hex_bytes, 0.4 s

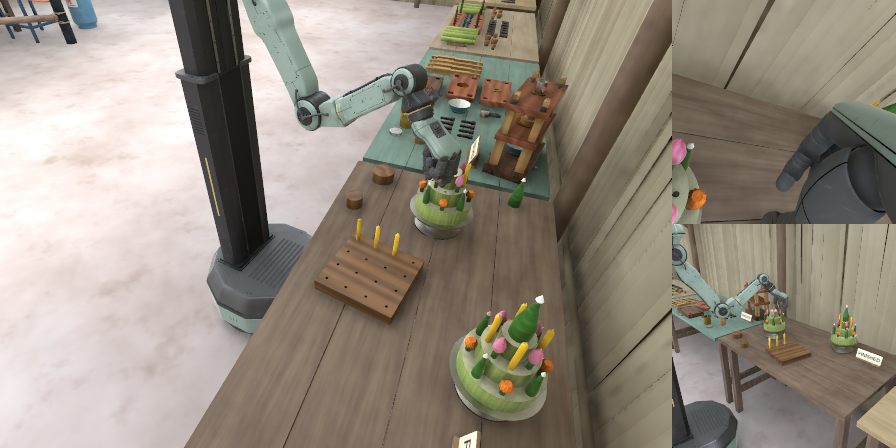R 283 588 862, 1 100 0, 63 -1 -78, 11, tips 19 35 148, 20 78 150, 8 52 89, -13 49 80. Base. Camera 847, 2 66 75, 100 -2 0

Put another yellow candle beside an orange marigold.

3B87E8BA18058057FDE6E800800800800800800800800800800800800800800800
